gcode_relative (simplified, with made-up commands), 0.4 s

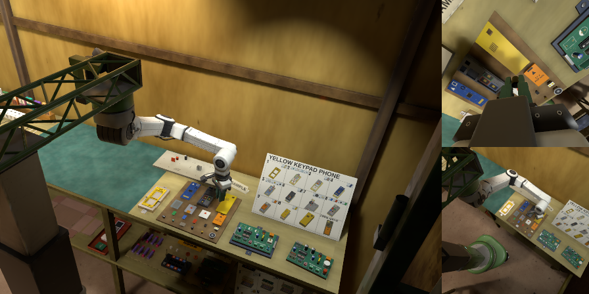R 634 -305 948, 1 0 -100, -57 -82 0, 15. Base. Camera -507 -770 2084, 76 32 -57, 43 -90 7

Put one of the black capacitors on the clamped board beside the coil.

G91 G1 X-24.4 Y-71.4 Z0.3 A0.1 B-0.1 C-16.7 S9.9
